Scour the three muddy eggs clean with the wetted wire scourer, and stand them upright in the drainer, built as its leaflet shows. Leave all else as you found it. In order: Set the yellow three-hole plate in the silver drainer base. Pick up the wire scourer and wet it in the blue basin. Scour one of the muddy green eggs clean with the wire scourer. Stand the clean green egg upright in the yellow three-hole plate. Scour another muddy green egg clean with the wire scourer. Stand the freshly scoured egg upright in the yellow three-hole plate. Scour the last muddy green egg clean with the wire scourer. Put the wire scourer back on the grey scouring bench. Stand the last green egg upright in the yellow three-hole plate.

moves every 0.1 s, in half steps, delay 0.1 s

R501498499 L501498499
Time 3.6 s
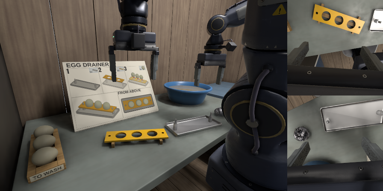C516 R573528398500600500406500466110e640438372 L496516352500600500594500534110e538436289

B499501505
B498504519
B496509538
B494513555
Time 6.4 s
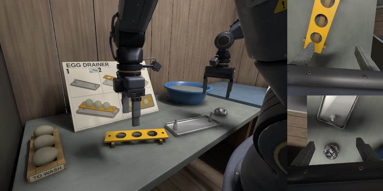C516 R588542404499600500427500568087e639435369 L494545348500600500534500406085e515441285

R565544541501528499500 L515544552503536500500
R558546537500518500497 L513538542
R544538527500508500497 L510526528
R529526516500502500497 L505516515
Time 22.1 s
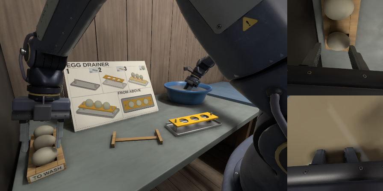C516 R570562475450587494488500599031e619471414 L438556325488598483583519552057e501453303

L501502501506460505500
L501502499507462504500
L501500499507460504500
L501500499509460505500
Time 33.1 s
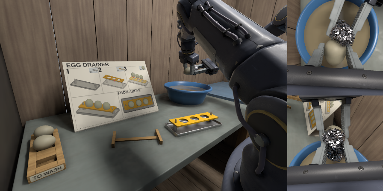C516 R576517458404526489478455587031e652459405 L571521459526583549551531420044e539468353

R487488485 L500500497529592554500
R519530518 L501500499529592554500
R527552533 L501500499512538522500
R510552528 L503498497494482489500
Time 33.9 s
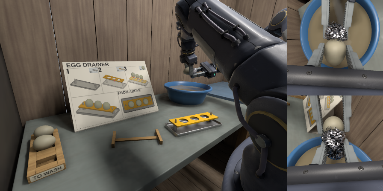C516 R575525462404525488477456587031e651463408 L571521459526583549524544413044e538469353

R503454473 L498498496518554533500
R499450469 L500498497517550529500
R482448464 L501500499500498497500
R467452465 L500500500482438464500
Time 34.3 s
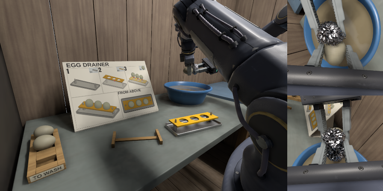C516 R575517458404526489478455587031e652458404 L571521459526583549488553416044e536470353

R488486489 L501498499471404443500
R521530522 L501496496472412447500
R524568541 L499498499494480489500
R507580539 L499496499517550529500
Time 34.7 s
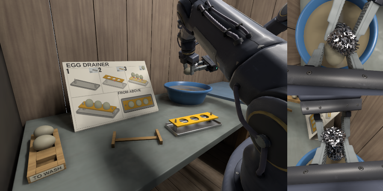C516 R575516458404526488478455587031e652456402 L571522459526583549551531420044e539469353

R499524507 L501496496529594554500
R499456472 L501498496528592553500
R484420453 L501496493509524514500
R467438459 L503500494485450469500
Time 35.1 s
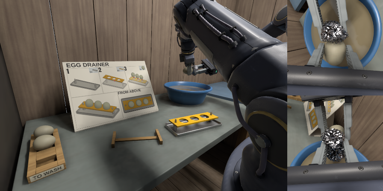C516 R576518458404526488478455587031e652459405 L570521459526583549491553415044e537470353

R487484491 L503500497471408446500
R519532523 L501500499472412447500
R526570543 L500498500494476486500
R509580538 L499496499517550529500
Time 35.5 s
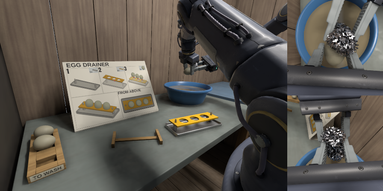C516 R575517458404526488478455587031e652456402 L571522459526583549551531420044e539468353

R499524504 L500494497529592554500
R499456472 L500496494528590553500
R485420451 L501498493508524515500
R470434459 L503500494485452469500
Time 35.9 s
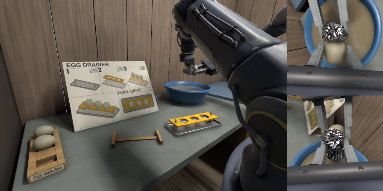C516 R575518458404526488478455587031e652459405 L570521459526583549492553415044e537469353

R488488492 L503502497471410446500
R521532525 L500500497471410446500
R535538527 L501498499488460478500
R529520513 L500494497507516510500
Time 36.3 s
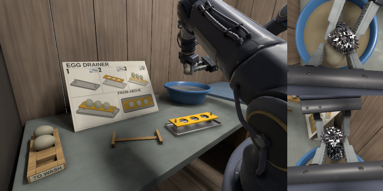C516 R575516458404526488478456587031e652456402 L571522459526583549553530421044e539469353

R521506503 L500494494517550529500
R520498502 L497498494517550529500
R527474492 L497500497509530517500
R526452481 L499498499502506504500
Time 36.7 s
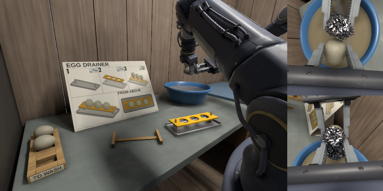C516 R580518459404526488478456587031e653458404 L571521459526583549522545413044e538469353

R518460481
hold
R500498497
hold
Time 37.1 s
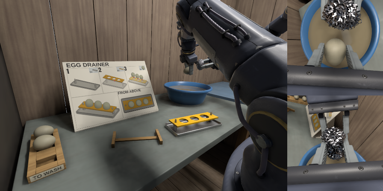C516 R583512457404526488478455587031e655454399 L571521459526583549522545413044e538469353

hold
L500498494494482489509
L498498496489462476500
L500498497480436463500
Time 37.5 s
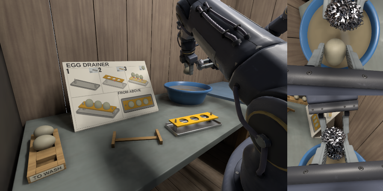C516 R583512457404526488478456587031e655454399 L571521459526583549531541414044e538469353

L500498497474416452500
L501498496469402442500
L500498497469398439500
L500496497468398438500
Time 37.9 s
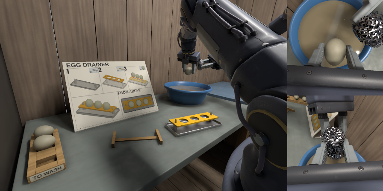C516 R583512457404526488478456587031e655454399 L571522459526583549583506445044e541467353

L500496497469398439500
L498498496468398440500
L500498494466396439500
L500498497468396438500
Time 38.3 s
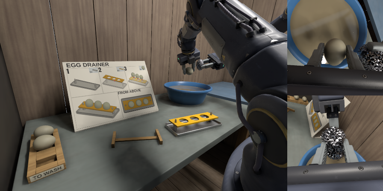C516 R583512457404526488478456587031e655454399 L571521459526583549591462517044e544466352

L500498497469398439500
L500498497468396438500
L500498497466396439500
L500498497471406446500
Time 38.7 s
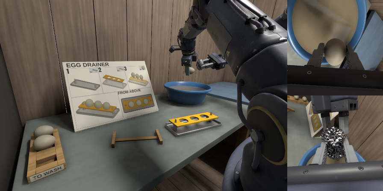C516 R583512457404526488478456587031e655454399 L571521459526583549533445577044e548465352

L500498497475418453500
L498496496485448469500
hold
L498498496500496497500
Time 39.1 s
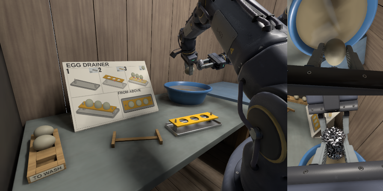C516 R583512457404526488478456587031e655454399 L571521459526583549478456587044e552464352

L500498497
hold
R497496494
R484488488
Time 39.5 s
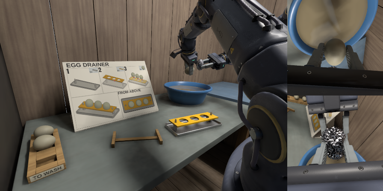C516 R583512457404526488478456587031e655454399 L571521459526583549478456587044e551464352

R468482481
R460488482
R461500489
R470512497
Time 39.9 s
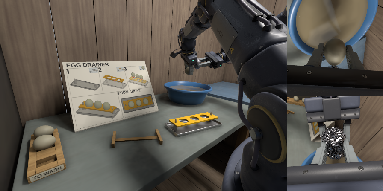C516 R577510454404526488477456587031e654453397 L571521459526583549478456587044e551464352

R482516502
R493516505
R500510503
R507508504
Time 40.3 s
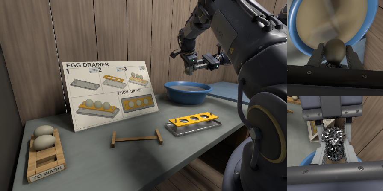C516 R574513455404526488477455587031e652454400 L570522459526583549478456587044e551464352

R509512505
R510518509
R509524514
R506528514 L503496497501500499509
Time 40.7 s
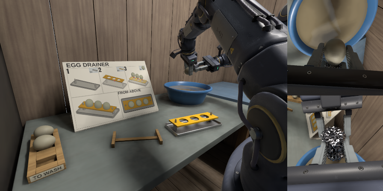C516 R576516457404526488477456587031e653456402 L570522459526583549478456587045e551464352

R502534515
R498534517
R495532514 L504496496
R489530512
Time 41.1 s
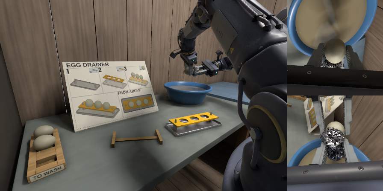C516 R577523461404526488477456587031e652461406 L570521459526583550477455586045e551464351

R486526509
R483522506
R489516506
R510516509
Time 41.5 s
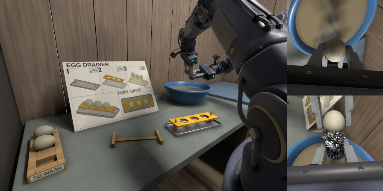C516 R574528463404526488477456587031e651465410 L571521459526583550477455587045e551464351

R530514514
R527510509
R511502502
L498498496500500500500
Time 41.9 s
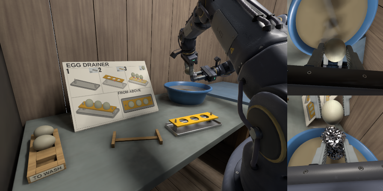C516 R578531466404526488478456587031e652468412 L571521459526583549478455587045e551464351

hold
R502490491
R516444474
R525398455 L498496496
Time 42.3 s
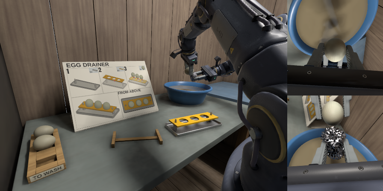C516 R579530465404526488478456587031e652468412 L571522459526583549478456587045e551464351

R503390446
R474420449
R459462468 L499500499
R467496489
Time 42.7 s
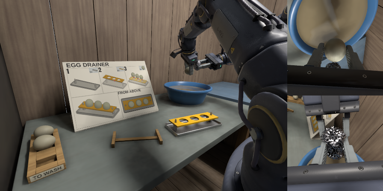C516 R578511455404526489478455587031e654454399 L571521458526583549478456587045e551464351

R474514498
R482516502
R492510500
R500506500
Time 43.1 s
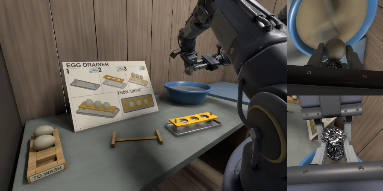C516 R573513455404526488477456587031e652455400 L570522459526583549478456587045e551464352

R506506503
R509510505
R507516510
R508522512
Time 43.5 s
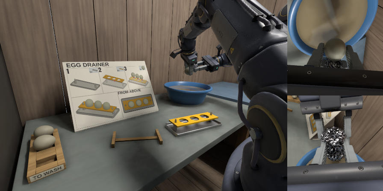C516 R575515457404526488478456587031e653456402 L571521459526583549478456587045e551464351

R506528514
R503532514
R498532514
R493532513
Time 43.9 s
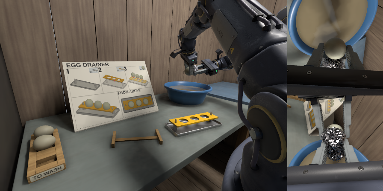C516 R576521460404526488477456587031e652460406 L571521459526583549478455587045e551464351

R489530512
R485526508
R485522505
R490516505
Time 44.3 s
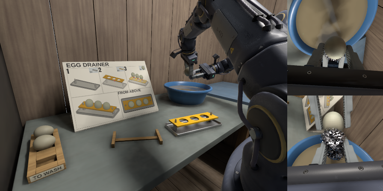C516 R574528463404526488477456587031e651465410 L571521459526583549478456587045e551464351

R513514509
R533512514
R533508511
hold
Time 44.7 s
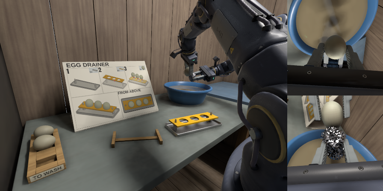C516 R577531466404526488478456587031e651468412 L571521459526583549478456587045e551464351

hold
hold
R483496489e487494499 L500498497500500500505
R471488481 L500498497498494496500
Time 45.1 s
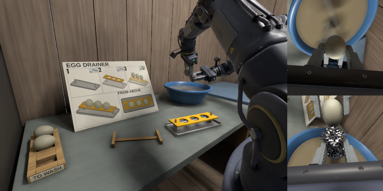C516 R578531466404526488478456587031e652468413 L571521459526583549478456587045e551464351

R486462471 L498498496486460476500
R510436463 L498498496480436463500
R495406449 L503496497495484490505
R470406447 L501498496518554533500
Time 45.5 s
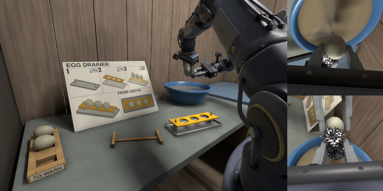C516 R576523460404526489478455587031e651462408 L571521459526583549448469580044e553464352

R485468486 L498498496531594555500
R519556539 L500498497529588551500
R510610560 L500498503508522512500
R478600539 L503498500483448468500
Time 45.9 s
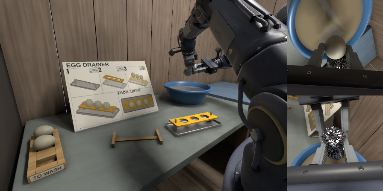C516 R575521461404526488477456587031e651458405 L570521459526583549510447584044e550464352

R488512492 L500496494469406445500
R522418452 L498496493474414449500
R506380435 L501494493495480487500
R469408445 L503498497518552530500
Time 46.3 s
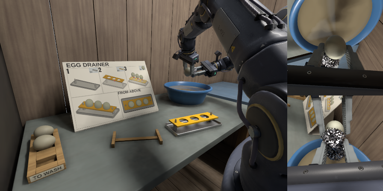C516 R576520459404526489478455587031e651461407 L570521459526583549449469580044e553464351

R484474491 L497500500531594555500
R527546539 L499500499526586551500
R522600559 L500498500505522513500
R491608546 L503498497483448468500
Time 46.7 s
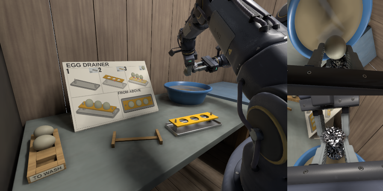C516 R575519459404526488477456587031e652457403 L571521459526583549509447584044e550464352

R493530502 L498498496472408444500
R514434458 L500494494474412449500
R496386436 L500494492494478489500
R464408445 L501498496517552532500
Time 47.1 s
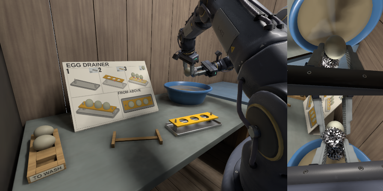C516 R576519458404525489478455587031e652461407 L571521459526583549449469580044e553464351

R483478492 L497500500529592554500
R526542537 L497500500528590553500
R532574548 L501498499511536521500
R503572532 L503496497494480486500
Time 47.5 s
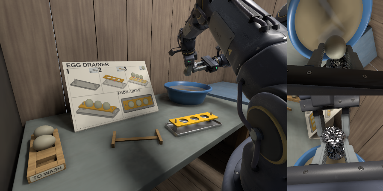C516 R575518459404526488477456587031e652457403 L570521459526583549511447584044e550464352

R481568521 L500496494483446468500
R478560518 L498496496485448469500
R493514502 L500498497497486492500
R509460484 L500498497511530518500
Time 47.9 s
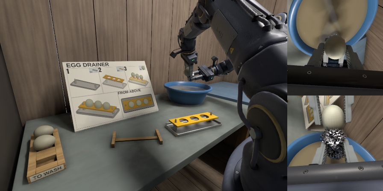C516 R573531464404525488477456587031e650467412 L571521459526583549476456587044e552464352

R519430474 L500496494517554532500
R514426467 L501498496517550529500
R484424455 L500500497500498497500
R461428448 L500500497482440464500
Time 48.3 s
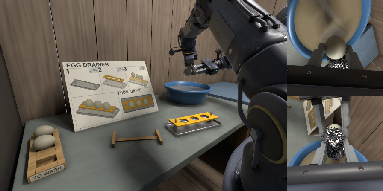C516 R576518459404526489478455587031e652460405 L571521459526583549511447584044e550464352

R489484479 L500498497471406446500
R531550523 L501498499472412447500
R525604556 L500498500494480486500
R491608554 L499498499517552529500
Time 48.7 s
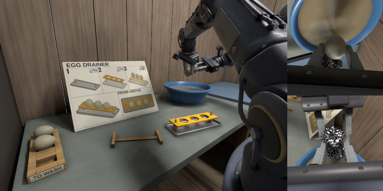C516 R576519458404526488478455587031e652456402 L571521459526583549449469580044e553464352

R491526516 L498496496531594555500
R512428473 L500496494528588553500
R495384441 L501494493508522512500
R465412438 L501498496485448469500
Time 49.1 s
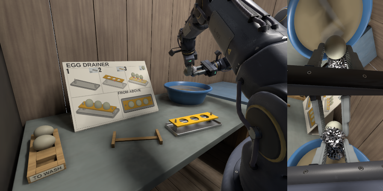C516 R576519460404525488478455587031e652461407 L571521459526583549510447584044e550464352

R488482478 L499500499471406446500
R531552526 L500500497472412447500
R526602557 L500498500494478486500
R488606554 L500498497517552532500
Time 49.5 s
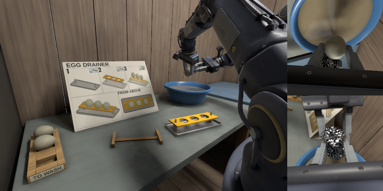C516 R576519458404526488478456587031e652457402 L571522459526583549449469580044e553464352

R490546526 L498496496531594555500
R511466491 L500496494528588553500
R505404453 L500496494508522512500
R480400436 L501496496483448468500
